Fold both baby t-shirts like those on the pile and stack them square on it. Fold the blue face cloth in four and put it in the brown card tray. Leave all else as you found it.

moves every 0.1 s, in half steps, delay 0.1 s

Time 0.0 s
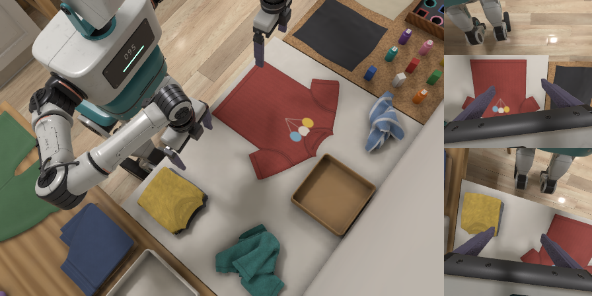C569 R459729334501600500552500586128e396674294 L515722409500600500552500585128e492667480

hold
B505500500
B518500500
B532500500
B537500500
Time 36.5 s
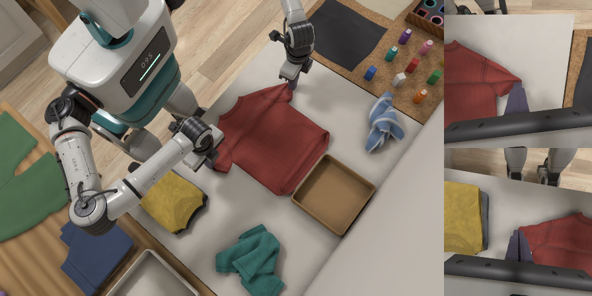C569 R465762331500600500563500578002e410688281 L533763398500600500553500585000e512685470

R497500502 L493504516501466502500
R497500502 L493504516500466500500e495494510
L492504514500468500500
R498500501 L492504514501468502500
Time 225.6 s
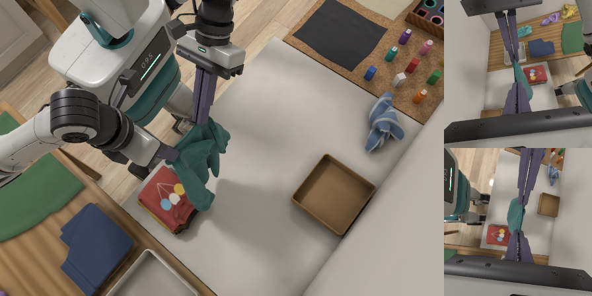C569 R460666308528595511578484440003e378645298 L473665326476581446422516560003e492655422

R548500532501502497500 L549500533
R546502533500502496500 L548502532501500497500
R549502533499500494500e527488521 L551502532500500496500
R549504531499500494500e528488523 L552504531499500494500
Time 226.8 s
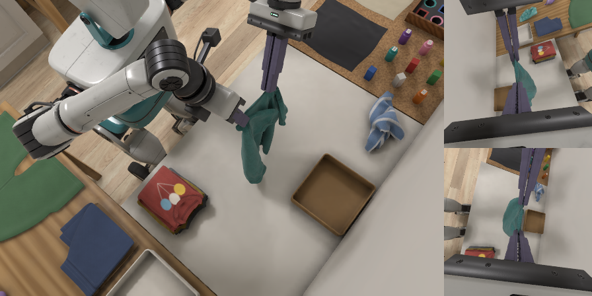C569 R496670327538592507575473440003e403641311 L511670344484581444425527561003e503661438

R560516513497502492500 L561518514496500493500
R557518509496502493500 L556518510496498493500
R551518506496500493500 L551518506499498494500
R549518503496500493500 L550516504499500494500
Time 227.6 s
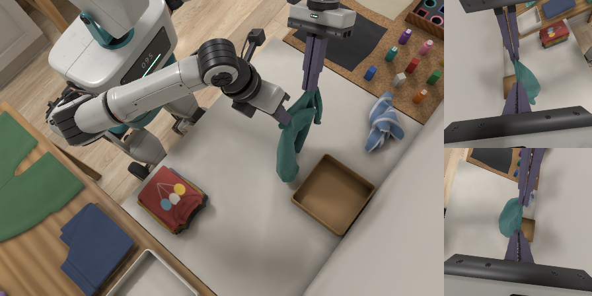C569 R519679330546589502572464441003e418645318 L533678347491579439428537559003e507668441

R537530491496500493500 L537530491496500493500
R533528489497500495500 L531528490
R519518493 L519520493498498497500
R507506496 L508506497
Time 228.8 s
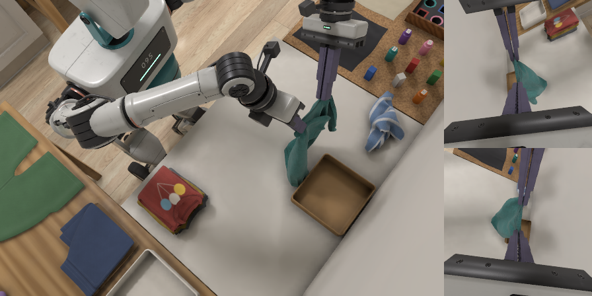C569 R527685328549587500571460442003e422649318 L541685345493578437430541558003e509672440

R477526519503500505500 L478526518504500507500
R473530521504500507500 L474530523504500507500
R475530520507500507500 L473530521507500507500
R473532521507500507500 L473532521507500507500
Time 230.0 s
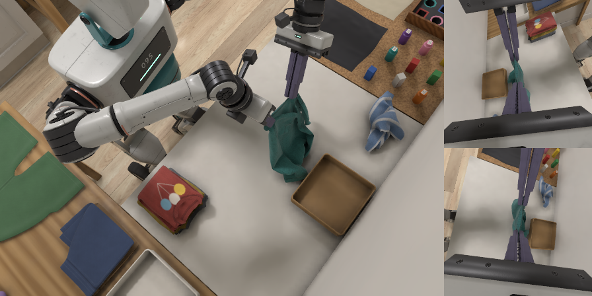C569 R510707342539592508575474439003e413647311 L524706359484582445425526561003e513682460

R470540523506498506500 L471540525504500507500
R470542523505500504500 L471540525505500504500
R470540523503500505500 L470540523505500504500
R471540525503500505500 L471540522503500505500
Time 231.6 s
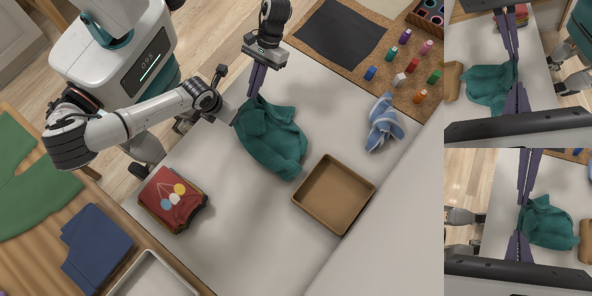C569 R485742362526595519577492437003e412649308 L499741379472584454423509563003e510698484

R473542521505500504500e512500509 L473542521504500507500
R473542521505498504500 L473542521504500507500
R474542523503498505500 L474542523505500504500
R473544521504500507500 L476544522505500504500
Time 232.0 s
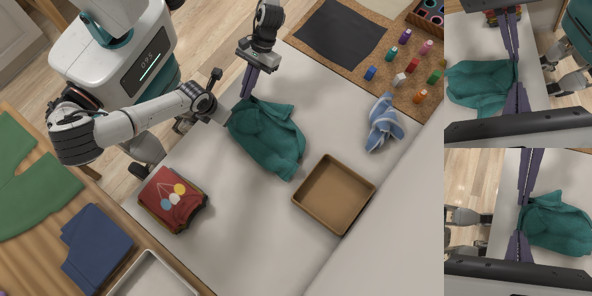C569 R478752367522595522578496437003e415649309 L493752385469585457423503563003e508700488

R475538520 L477540519503500505500
R484524512502500503500 L486524511502500503500
L494508506
hold
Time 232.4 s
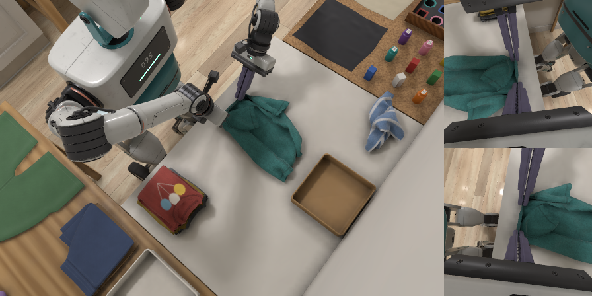C569 R474759371520595523578500437003e419650312 L489758388467585458422501563003e506703491

hold
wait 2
R500496500 L500494500
R497474502 L497472502
R493450507 L494450506
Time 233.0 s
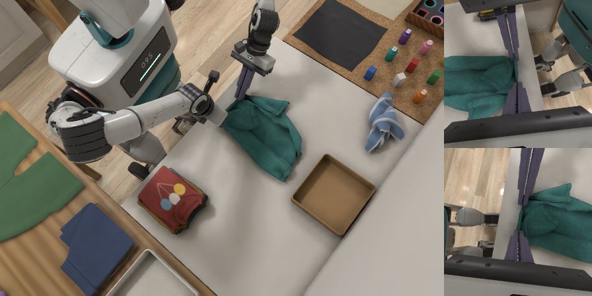C569 R474758371519595524578500437003e418650311 L489757388467585459422500563003e506702491

R490438506 L493440507
R493438504 L491438505
R497440502 L495438503
R498440504 L497440502
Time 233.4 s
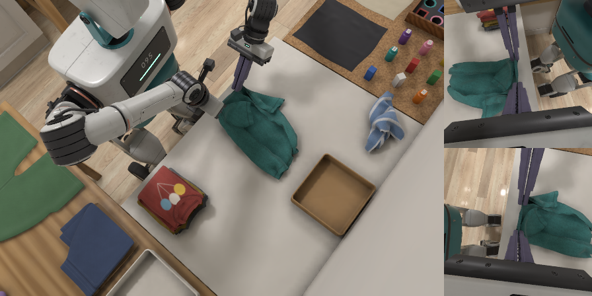C569 R473745372519595524578500437003e412647309 L487744389467585459422501563003e506699492

R501438502e473488498 L498440501
R502440499e474488500 L502440499
R503442498 L503440498
R504442500 L505442497
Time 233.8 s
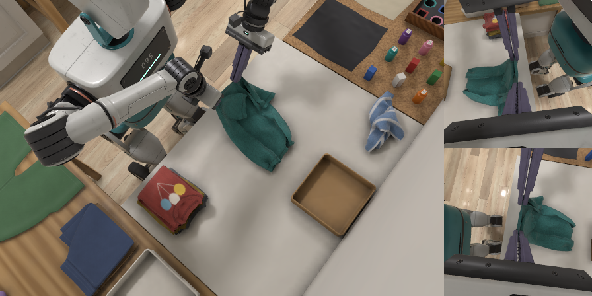C569 R473733372519595524578500437003e406645309 L487732389467585459422500563003e507695490

R506442499 L505442497e503472486
R507442496 L505442497
R507442496 L508442497
R507444496 L510444496
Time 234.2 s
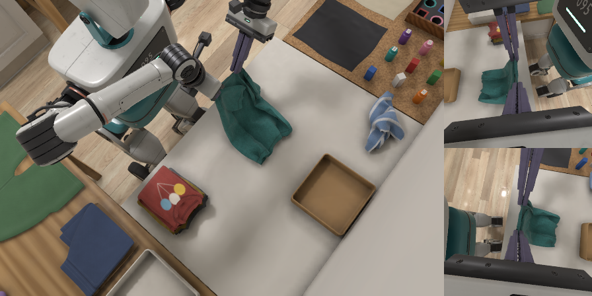C569 R474718371519595524578500437003e404643308 L488718389467585459422500563003e507690487

R509442495 L509442495
R510442494 L509442495
R510442494e492490514 L509440492
R512440493499500498500 L511440491499500498500
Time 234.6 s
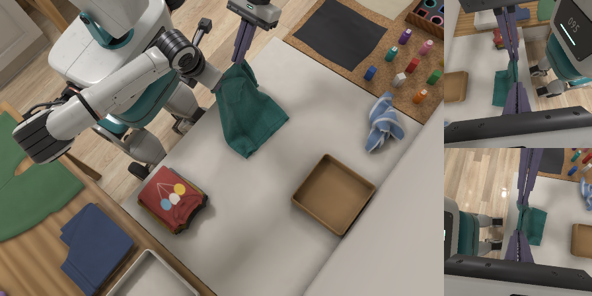C569 R476705370519595524578500437003e403642309 L490705388467585459422500563003e509685482

R515436491498500497500 L513438490498500497500e499466475
R517436489498500497500 L516436488498500497500e497464476
R518438487498500497500 L519438486498500497500
R519444486498500497500 L521442485
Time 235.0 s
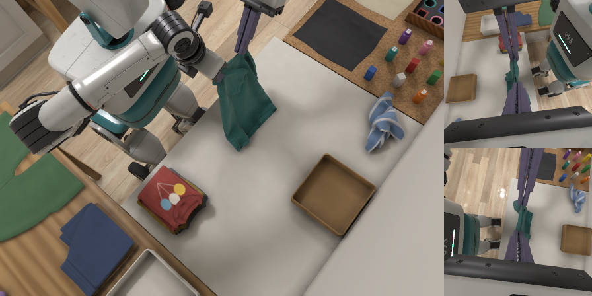C569 R479691368521595522578497437003e402640313 L493691385468585458423503563003e509678476

R523452484 L523450484498500497500
R524460483498500497500 L524460483
R527468479495500496500 L528468480495500496500
R530472477493500493500 L530474477493500493500
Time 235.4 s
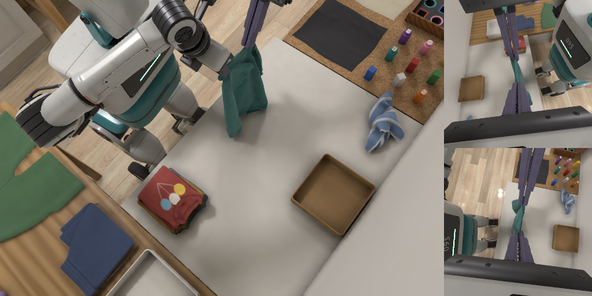C569 R484681364524595521578495437003e405639316 L499680382470585456423505563003e508672468

R535476473493500493500 L534476475492498491500
R538480470493502493500 L538478470493498493500
R541482468495500491500 L543482466495500491500
R546486467494500490500e516502514 L544486465495500491500
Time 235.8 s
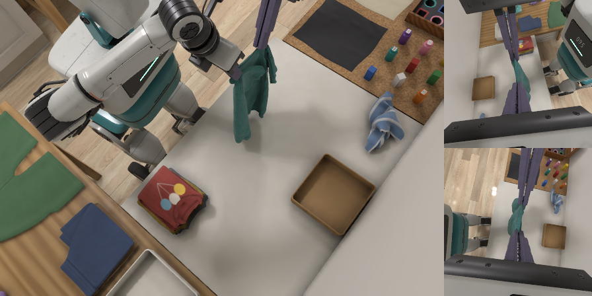C569 R492676358529594516577487437003e408639319 L506675375475584452423513563003e508669463

R546490464492500491500 L544490465492500491500
R547492466492500491500 L547494466492500491500
R546498464492500491500 L548496463492498491500
R548502463492502491500 L547500462492498491500
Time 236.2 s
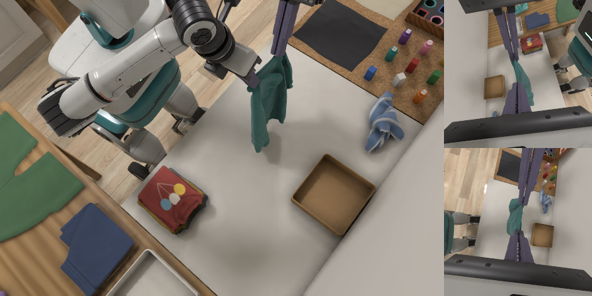C569 R502673351535593511576479439003e413641322 L517673368480583448425521562003e508667455

R550502462494502490500 L548502463492500491500
R550504462494500490500 L551504464492500491500e497494476
R551508461492500491500 L551508461494498490500
R553508460492500491500 L552508458493498488500
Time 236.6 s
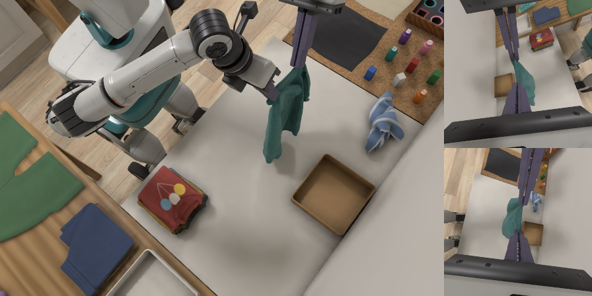C569 R512674343540591507574472439003e418644323 L526674361484581444426528561003e507666449

R556512458492500491500 L556514458491500489500
R553516460494500490500 L553516460492500491500
R532510476496500493500 L532510476
hold
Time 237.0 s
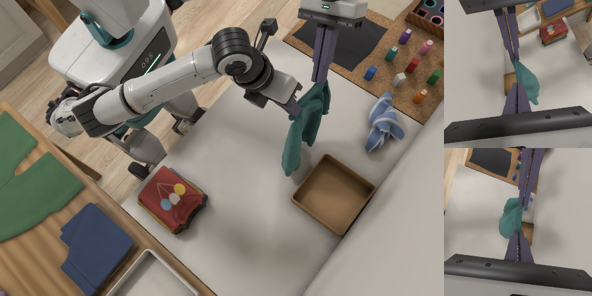C569 R523677334546589503573464441003e425648324 L538677352490579440428536559003e507667440

L501498502
hold
R502502499 L500500500
R500500500499500498500
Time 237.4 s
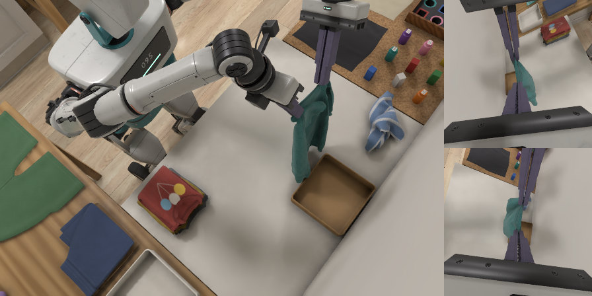C569 R525677333547588502572463441003e425649324 L539677351491579439428537559003e507667439

L500498500499500498500
hold
hold
L500500500
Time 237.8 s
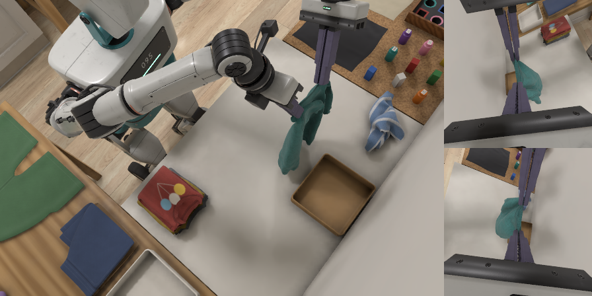C569 R525677333547588501572462442003e425648323 L539677351491579439428538559003e507667440

hold
hold
hold
hold
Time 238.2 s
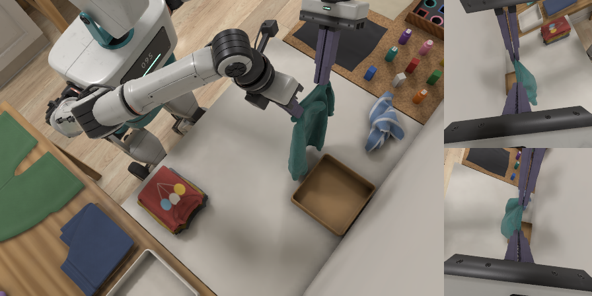C569 R525677333547588502572462442003e425648323 L539677351491579439428538559003e507667440

hold
hold
hold
hold
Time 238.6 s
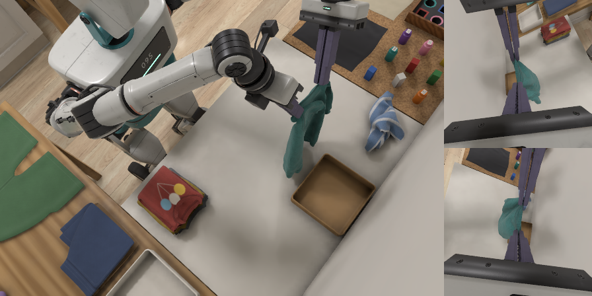C569 R525677333547588502572462442003e425648323 L539677351491579439428537559003e507667440

hold
hold
hold
hold
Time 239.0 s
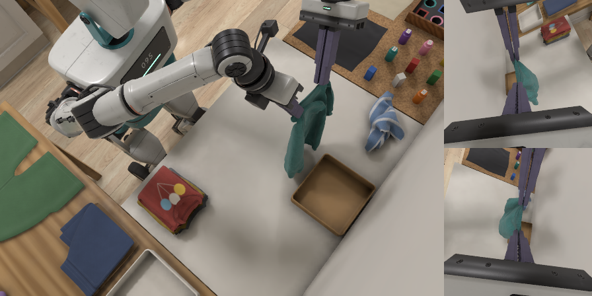C569 R525677333547588502572462442003e425648323 L539677351491579439428538559003e507667440

hold
hold
hold
hold
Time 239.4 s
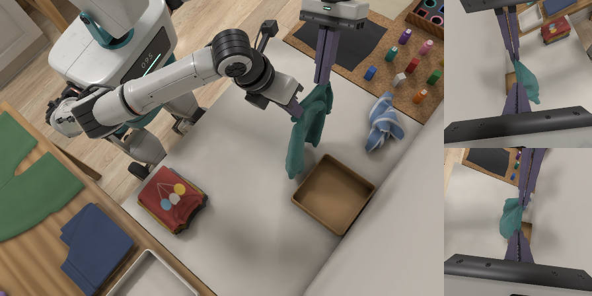C569 R525677333547588502572462442003e425648323 L539677351491579439428538559003e507667440

hold
hold
hold
hold
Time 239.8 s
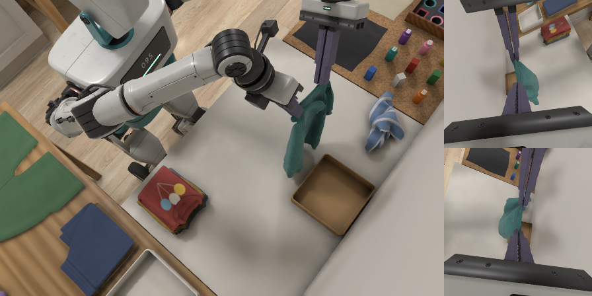C569 R525677333547588502572462442003e425648323 L539677351491579439428538559003e507667440

hold
hold
hold
hold
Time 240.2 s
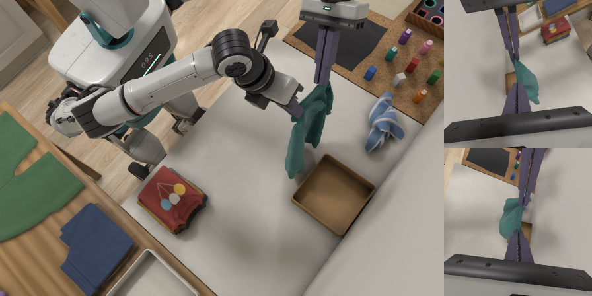C569 R525677333547588502572462442003e425648323 L539677351491579439428538559003e507667440

hold
hold
hold
hold
R507520493 L509520495
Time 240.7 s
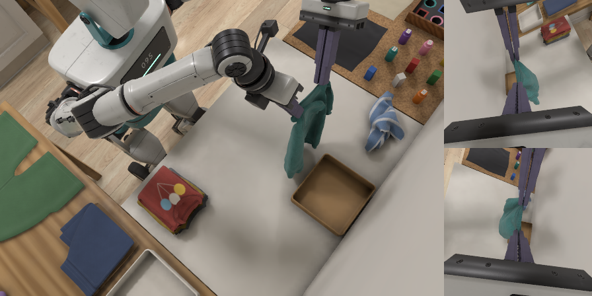C569 R525677333547588502572462442003e425648323 L539677351491579439428538559003e507667440

R514538489 L513538490
R507544496501500502500 L506542494501500502500
R494536506502500503500e490498487 L494536506502500503500
R482530513502500503500 L483532515502500503500
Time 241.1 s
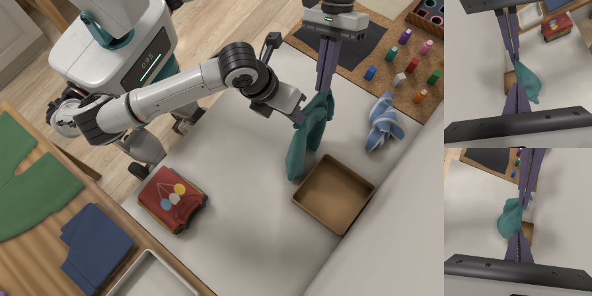C569 R526685332546589502572464441003e425650321 L540684350491579440428536559003e509671441

R476532517502500503500 L478534518502500503500
R474538519503500505500 L475538520503500505500
R473542521505500504500 L471540522503500505500
R471544525505500504500 L469544526503500505500
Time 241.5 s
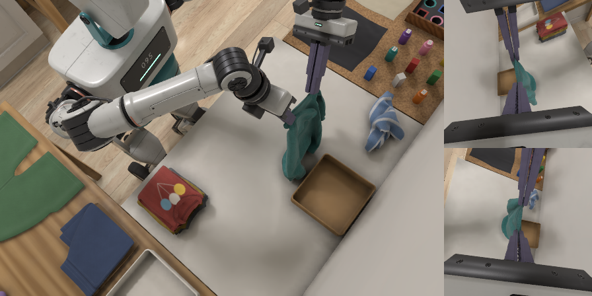C569 R521692336544590504573467440003e421649317 L535692354488580441427533559003e512676449

R467544527504500507500 L467546527504502507500
R466546528504500507500 L467548527506502506500
R465550527504500507500 L467548527506500506500
R465550527506500506500 L466550528506500506500
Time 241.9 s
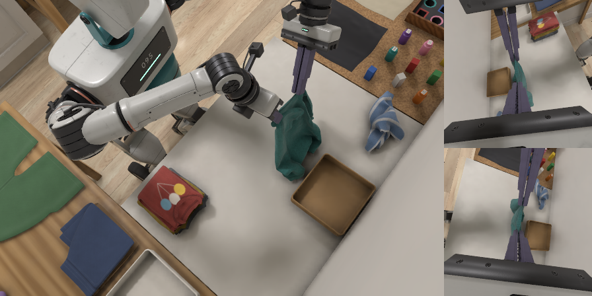C569 R514703342540591507574472439003e417648313 L528702359485581444426528561003e513682458

R466550528506500506500e489498490 L466550528505500509500
R464550529505500509500e491498494 L464552529505500509500
R464550529505500509500e493502493 L465550531506502506500
R464552529506500506500e495504491 L465550531506502506500
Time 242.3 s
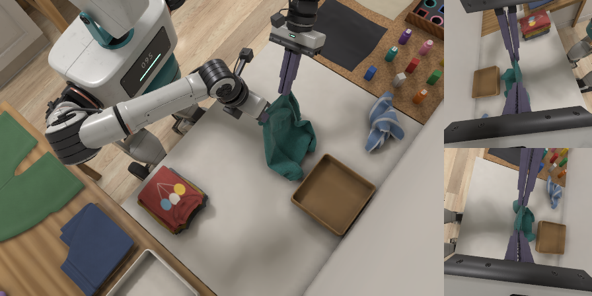C569 R506714349536593511575478438003e414648310 L520714366481583447424522561003e514687467

R464552529506500506500e495504491 L464552529505500509500
R466550528504500507500e499504494 L466552528504500507500
R466552528504498507500e502504496 L466552528506500506500
R466552528506498506500 L466552528506500506500
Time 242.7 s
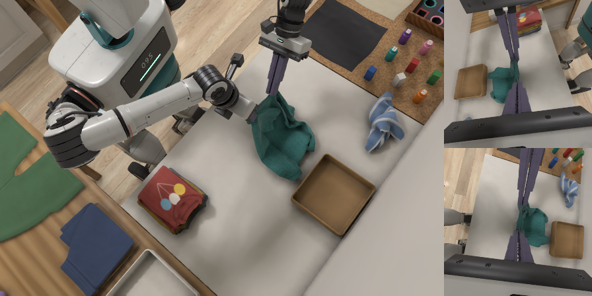C569 R498726355532594514576484437003e413649308 L513725372477583450424516562003e513692475

R465552527506500506500 L466552528506500506500e491516531
R466552528503500505500 L466552528504500507500e489512532
R464550529503500505500 L467552530504500507500
R464548529504500507500 L465548531505500504500
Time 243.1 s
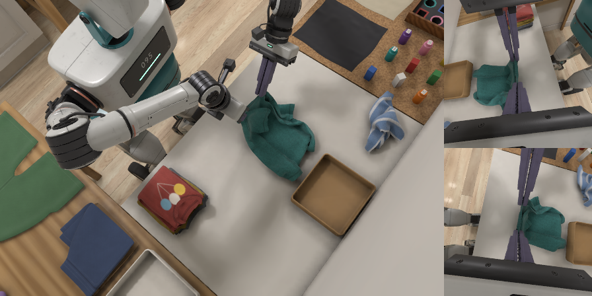C569 R491737361528594517577489437003e414649308 L505737378474584453423511562003e511696482

R464546529506500506500 L464546529505502504500
R464544529505500504500 L464544529506502506500
R464542529503500505500 L464542529504500507500
R462538530503500505500 L462538530503500505500
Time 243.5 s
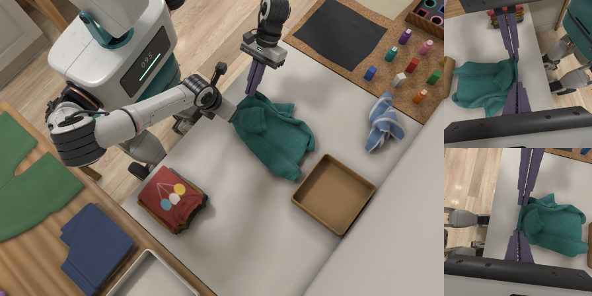C569 R483747368524595520577494437003e416649309 L497747385470585456423506563003e508700488

R461538531506500506500 L463538532505500504500
R462536530506500506500 L463536532505500504500
R464532529503500505500 L464532529504500507500
R477518519502500503500 L478518518
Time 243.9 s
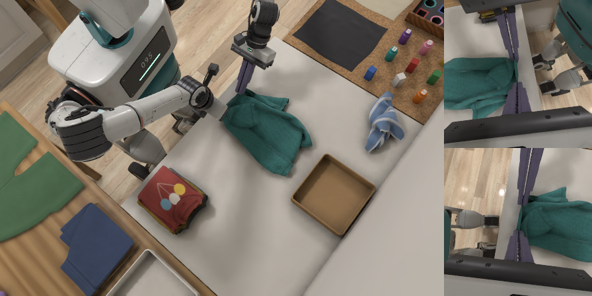C569 R474756374521595523577499437003e419649312 L489755392468585458422502563003e504702494

L493506507
hold
hold
hold
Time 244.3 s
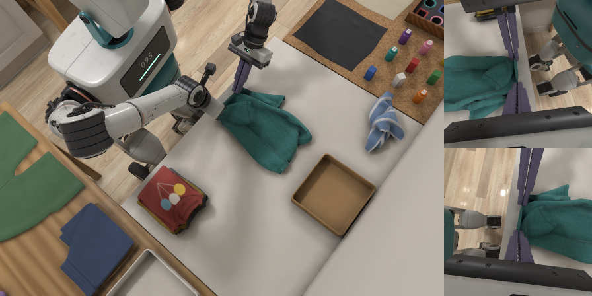C569 R472757376520595524577500437003e419649314 L487757393466585459422500563003e503703496

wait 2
R493512507 L493512507
R484522512500500500519 L484522512500500500519
R487516510 L487516510
hold
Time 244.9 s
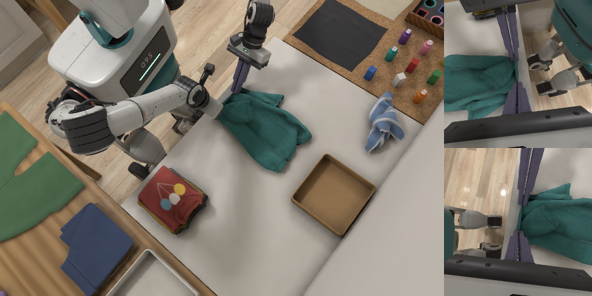C569 R471759377520595524577500437003e420649316 L485759395467585459423500563003e502704498

hold
R500502500
hold
hold
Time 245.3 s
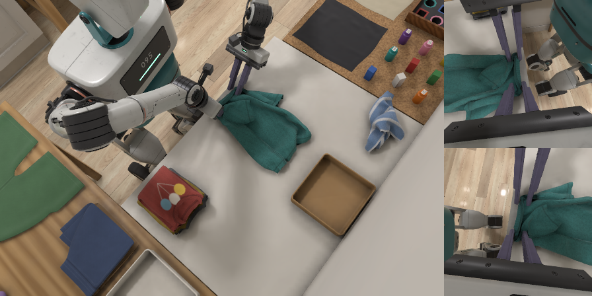C569 R470760378520595524577500437022e421648316 L485760395466585459422500563022e502704498

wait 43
R498500501 L498500501
R493500507 L493500507
R484498512e493490516 L484500512
R482498516e491486520 L481498514
